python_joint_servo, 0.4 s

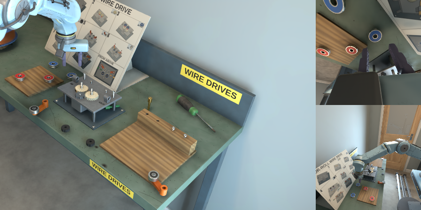R joints -19 63 6 55 -26 73 -48, 693 252 62, -1 0 -100, 79 -61 -1, 44. Torso joints 520. Base. Camera -2 -619 707, 68 44 -59, 62 -77 14
arm.servo_j([-0.336, 1.101, 0.101, 0.965, -0.455, 1.278, -0.841])
arm.gripper.move(0.044)
torso.move(0.520)
base.move(0.000, 0.000, 0.000)

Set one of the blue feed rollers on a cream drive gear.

arm.servo_j([-0.343, 1.143, 0.101, 0.924, -0.454, 1.272, -0.834])
